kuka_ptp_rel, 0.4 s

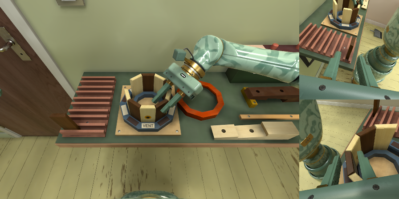R joints 86 38 -89 100 -68 78 -101, 389 -33 119, -48 67 -56, 81 58 0, 34. L joints 124 102 -113 105 -69 100 -112, 353 391 198, 10 -83 -55, -99 -13 0, 34. Torso joints 306. Base. Head 0 54. Camera 152 0 472, 59 0 -81, 0 -100 0

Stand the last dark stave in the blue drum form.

R: PTP_REL {A1 3.30, A2 0.65, A3 1.78, A4 7.99, A5 -0.87, A6 -9.25, A7 17.04}
L: PTP_REL {A1 -0.03, A2 -0.01, A3 -0.04, A4 -0.07, A5 0.01, A6 0.02, A7 -0.10}
